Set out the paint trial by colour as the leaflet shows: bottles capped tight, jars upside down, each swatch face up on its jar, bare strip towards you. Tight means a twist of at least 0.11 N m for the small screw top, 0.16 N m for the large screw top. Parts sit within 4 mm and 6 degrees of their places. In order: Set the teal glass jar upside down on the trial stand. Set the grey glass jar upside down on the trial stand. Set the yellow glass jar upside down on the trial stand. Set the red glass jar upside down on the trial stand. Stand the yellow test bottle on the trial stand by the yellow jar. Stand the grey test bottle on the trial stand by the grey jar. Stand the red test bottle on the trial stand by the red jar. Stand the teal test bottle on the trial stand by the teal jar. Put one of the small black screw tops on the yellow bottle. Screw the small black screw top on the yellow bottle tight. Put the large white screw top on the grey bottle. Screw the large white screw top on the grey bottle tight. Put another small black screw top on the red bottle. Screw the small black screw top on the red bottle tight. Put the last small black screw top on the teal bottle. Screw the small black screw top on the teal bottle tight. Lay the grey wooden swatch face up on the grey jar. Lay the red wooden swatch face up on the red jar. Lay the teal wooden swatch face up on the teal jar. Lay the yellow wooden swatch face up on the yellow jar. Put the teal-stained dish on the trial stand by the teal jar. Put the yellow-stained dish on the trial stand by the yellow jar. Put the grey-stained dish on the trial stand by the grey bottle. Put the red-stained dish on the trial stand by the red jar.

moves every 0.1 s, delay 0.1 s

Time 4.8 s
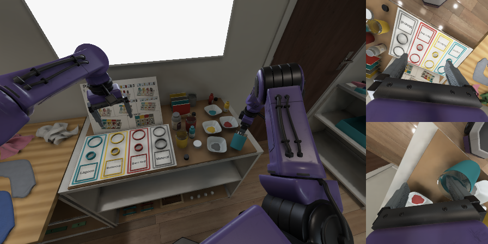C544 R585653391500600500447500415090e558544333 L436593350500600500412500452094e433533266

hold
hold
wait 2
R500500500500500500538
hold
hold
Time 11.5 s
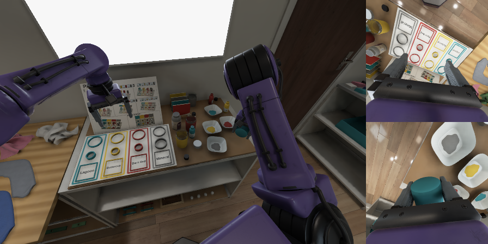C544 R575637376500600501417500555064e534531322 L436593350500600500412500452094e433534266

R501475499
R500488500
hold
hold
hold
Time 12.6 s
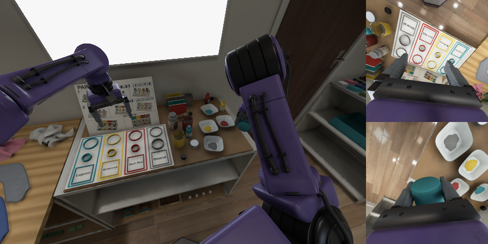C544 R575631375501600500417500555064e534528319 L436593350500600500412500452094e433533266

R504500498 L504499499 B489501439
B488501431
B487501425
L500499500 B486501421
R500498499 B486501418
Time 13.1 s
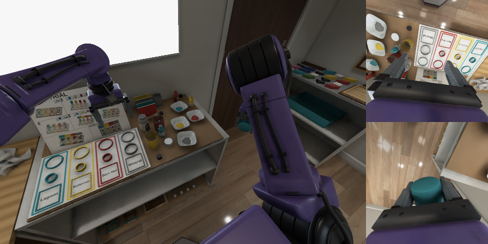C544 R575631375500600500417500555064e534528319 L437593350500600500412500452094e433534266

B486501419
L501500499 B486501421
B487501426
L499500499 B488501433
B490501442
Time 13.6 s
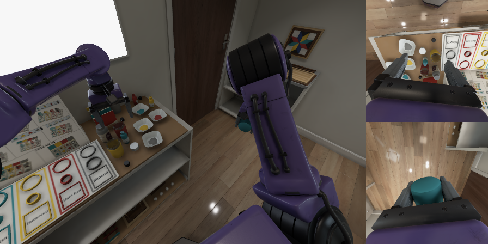C544 R575631375500600500417500555064e533528320 L437593350500600500412500452094e433534266

R498499500 B492501452
B494501464
B496500478
R498499501 L497500499 B499500491
R497499501 B506500498
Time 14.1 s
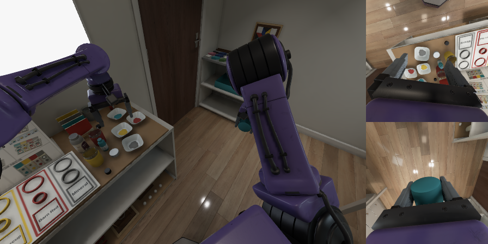C544 R575631375500600500417500555064e533528320 L436593350500600500412500452094e432534267

B518500500
B532500500
B544500499
B554500499
B562500499
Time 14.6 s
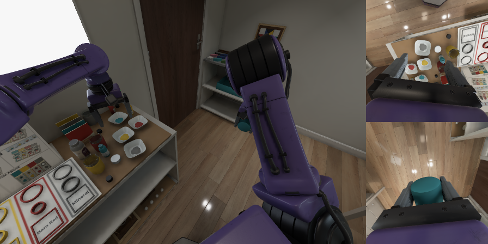C544 R574631376500600500417500555064e533528320 L436593350500600500412500452094e432533267

B567500499
B568500499
B567500499
B563500499
L500500499 B556500499
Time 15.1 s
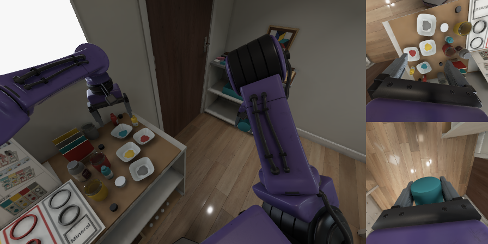C544 R575631375500600500417500555064e534528319 L436593350500600500412500452094e433533266

B546500500
B535500500
B522500500
B510500501
B502500505
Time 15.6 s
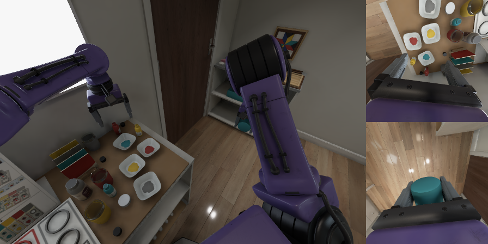C544 R575631375500600500417501555064e534528319 L436594350500600500412500452094e433533265

B499500513
B499500522
R498499500 B500500531
R497499501 L497501500 B500500539
R497499501 B500500547
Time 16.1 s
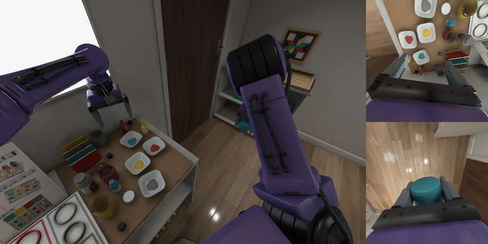C544 R575631375500600500417500555064e533528319 L436593350500600500412500452094e433533266

B500500553
L499498498 B500500560
R499499499 B500500566
L498500500 B500500572
B500500576
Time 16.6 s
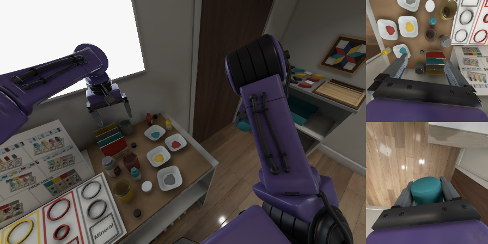C544 R574631375500600500417500555064e533528319 L436593350500600500412500452094e432533266

R499499500 B500500580
B500500584
L500499498 B500500586
B500500588
L499500499 B500500589
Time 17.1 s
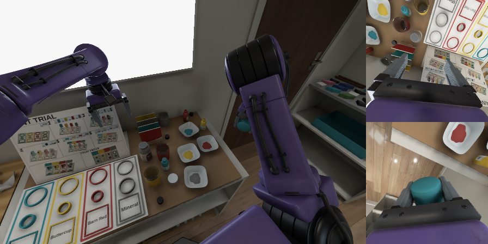C544 R574631376500600500417500555064e533528320 L436593350500600500412500452094e432533266

B500500590
R499499499 B500500588
B500500586
B500500584
B500500581
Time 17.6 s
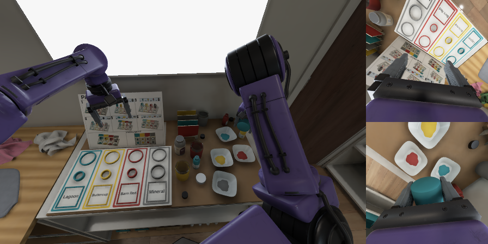C544 R574631376500600500417500555064e533528319 L436593350500600500412500452094e432533266

B500500576
B500500571
R501499499 L501499499 B500500566
B500500560
B500500552
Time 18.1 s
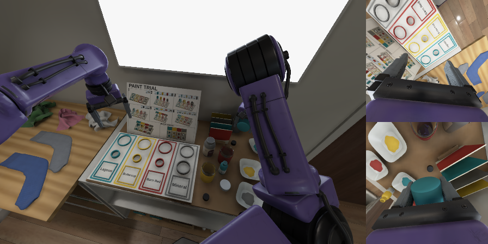C544 R574631375500600500417500555064e533528319 L436593350500600500412500452094e432533266

R501499500 L501500500 B500500545
R502499500 B500500537
B500500529
L501500500 B500501520
R501499499 L502499500 B500501512
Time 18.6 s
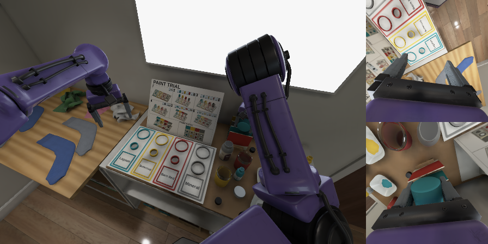C544 R574631376500600500417500555064e534528320 L436593350500600500412500452094e433533266

R502499499
hold
R501500499
L500500500
hold
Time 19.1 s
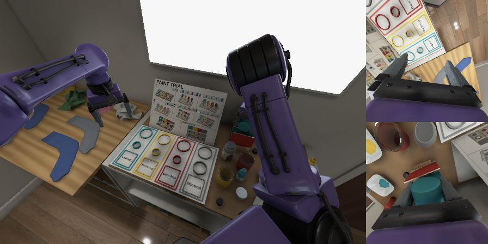C544 R575631375500600500417500556064e533528320 L436593350500600500412500452094e433533266

hold
hold
R500499500
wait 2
R486496497499503504500 B500500500
R470493494497506509500
R452490492496509515500
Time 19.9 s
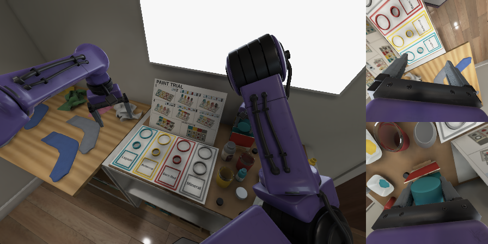C544 R573630375498600499418499557064e533527318 L436593350500600500412500452094e433533266

R442487491495511519500
R436486490494512521500e506486488
R434485489493513522500e506487488
R433485489493513522500
R433484490493513522500
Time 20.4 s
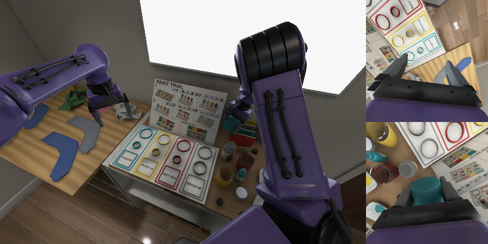C544 R548625371472596494430484570064e535521314 L436593350500600500412500452094e433533266

R433484491494513522500
R434484492494513522500e512490492
R434486495494513521500e511494496
R435489498493513521500e511498501
R436494503493513522500e513504508
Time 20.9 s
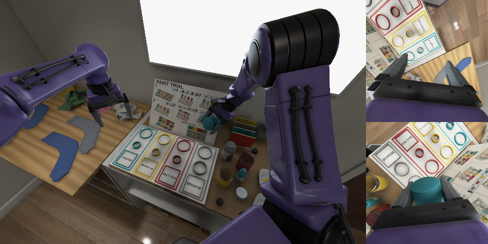C544 R521620367443582493451473583064e540518311 L436593350500600500412500452094e433533266

R437498508494514522500
R439503513494514522500
R440507518494514521500
R441510521494513522500e510529530
R441512523494514522500
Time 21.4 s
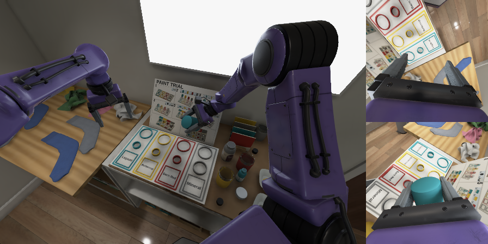C544 R495620371421561499477471593064e545524319 L436593350500600500412500452094e433533266

R442513524494514522500
R442513525494514521500
R443513525494514521500e498546529
R443513525494514521500e493549526
R444513525494514521500e488552523
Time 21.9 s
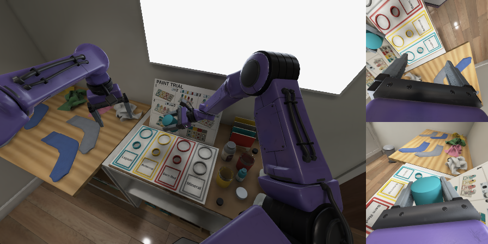C544 R471626381407535511502477597064e545542331 L436593350500600500412500452094e433533266

R444513526494514521500e485555519
R445513526494514522500e481559515
R446514526493514522500
R449517524494514521500
R454519522494513518500
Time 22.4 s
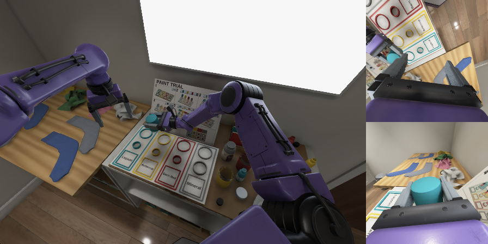C544 R447631391404507526525491596064e536566337 L436593350500600500412500452094e433533266

R468523515496510513500
R483524509
R494519503
hold
hold
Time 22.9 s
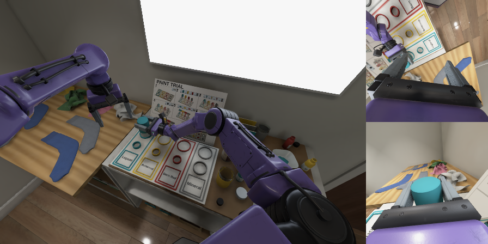C544 R436640396407495536536500593064e530583335 L436593350500600500412500452094e433533266

hold
hold
R502506500499500498500
R503511500498500496500
R503514500
R501513500
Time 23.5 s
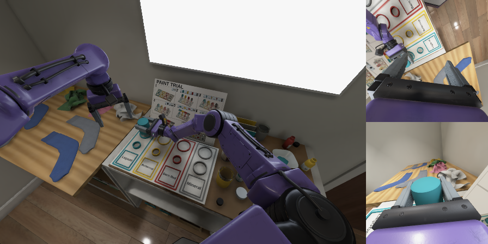C544 R437643396407498536536500593064e530583335 L436593350500600500412500452094e433533266

hold
hold
hold
hold
hold
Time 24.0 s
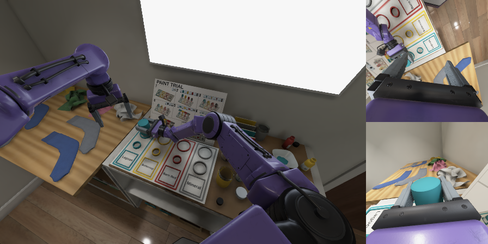C544 R436644397407498536536499593064e529585335 L436593350500600500412500452094e433534267

hold
R502502500
R502497499
R502494500
R502491500e501486501
R501491500
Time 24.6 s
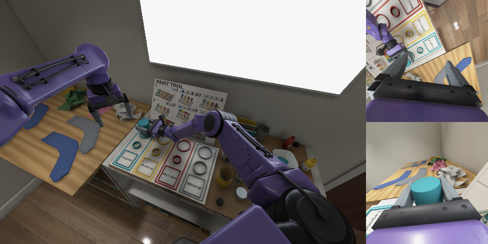C544 R437642396407499536536500593064e530582335 L436593350500600500412500452094e433533266

R500494499
hold
hold
hold
hold
